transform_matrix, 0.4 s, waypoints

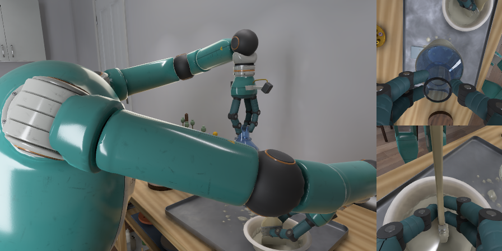R 472 -141 70, -65 40 -65, 35 91 21, 1, tips 0 -8 145, 12 11 146, -12 11 146. L 470 44 279, 0 0 -100, -86 -51 0, 26, tips 0 21 146, 12 -21 146, -12 -22 146. Base. Camera 160 -648 447, 21 96 -21, 98 -22 -3
right matrix: -0.676 0.352 -0.648 0.472 0.093 0.913 0.398 -0.141 0.731 0.209 -0.649 0.070; gripper: 0.001; thumb: 0.000 -0.008 0.145; index: 0.012 0.011 0.146; middle: -0.012 0.011 0.146
left matrix: 0.509 -0.861 0.000 0.470 -0.861 -0.509 0.001 0.044 0.000 0.000 -1.000 0.279; gripper: 0.026; thumb: 0.000 0.021 0.146; index: 0.012 -0.021 0.146; middle: -0.012 -0.022 0.146
base: 0.000 0.000 0.000

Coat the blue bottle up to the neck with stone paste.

right matrix: -0.677 0.352 -0.646 0.472 0.097 0.913 0.396 -0.140 0.730 0.206 -0.652 0.096; gripper: 0.000; thumb: 0.000 0.021 0.128; index: 0.012 -0.015 0.132; middle: -0.012 -0.012 0.134
left matrix: 0.201 -0.980 0.000 0.470 -0.980 -0.201 0.000 0.044 0.000 0.000 -1.000 0.281; gripper: 0.011; thumb: 0.000 -0.008 0.131; index: 0.012 0.004 0.136; middle: -0.012 0.004 0.135
